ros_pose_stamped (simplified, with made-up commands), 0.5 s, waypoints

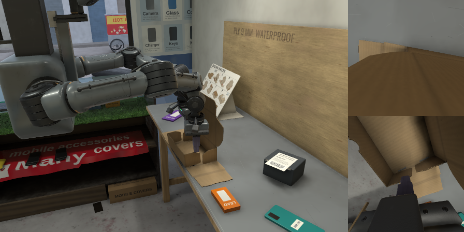R 558 -122 87, 0 0 -100, 98 -21 0, 0. L 608 108 77, 17 0 -99, 6 -100 1, 0. Base. Camera 207 -1049 637, 25 89 -37, 96 -28 -3
right_pose: {position: {x: 0.5578, y: -0.1215, z: 0.0874}, orientation: {x: 0.776, y: 0.630, z: 0.000, w: 0.000}}
right_gripper: {position: 0.0000}
left_pose: {position: {x: 0.6084, y: 0.1080, z: 0.0773}, orientation: {x: 0.996, y: 0.032, z: 0.086, w: 0.001}}
left_gripper: {position: 0.0000}
base: {forward: 0.0000, left: 0.0000, turn_left: 0.000}

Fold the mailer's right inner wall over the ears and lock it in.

right_pose: {position: {x: 0.5802, y: -0.1777, z: 0.0920}, orientation: {x: 0.933, y: 0.361, z: 0.002, w: -0.003}}
right_gripper: {position: 0.0001}
left_pose: {position: {x: 0.6017, y: 0.1085, z: 0.0660}, orientation: {x: 0.996, y: 0.032, z: 0.078, w: -0.001}}
left_gripper: {position: 0.0001}
base: {forward: 0.0002, left: 0.0000, turn_left: 0.000}
